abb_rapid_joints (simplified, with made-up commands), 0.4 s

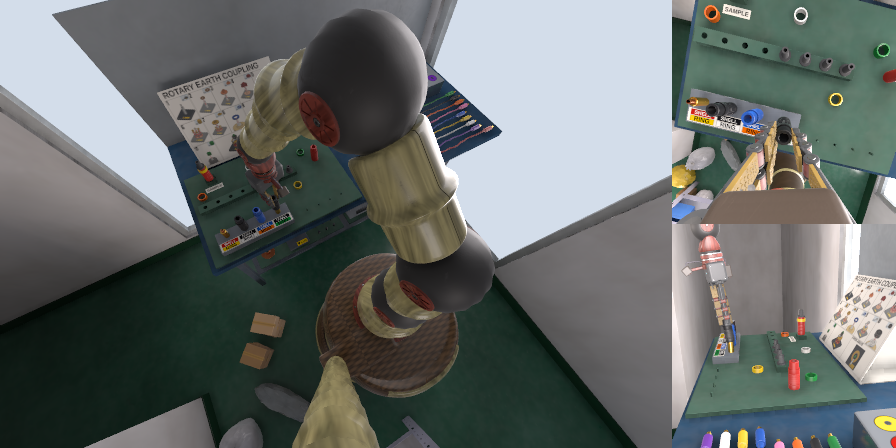R joints -16 1 33 108 0 31 0, 502 138 1011, 13 3 -99, 28 -96 0, 23. Torso joints 268. Camera 27 164 1737, 36 -20 -91, -48 -88 0
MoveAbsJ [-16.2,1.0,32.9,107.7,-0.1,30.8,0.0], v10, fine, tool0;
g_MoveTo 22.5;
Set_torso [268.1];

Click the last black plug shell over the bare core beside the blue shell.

MoveAbsJ [-16.2,6.2,31.0,102.6,-0.2,39.1,0.0], v60, fine, tool0;
g_MoveTo 13.6;
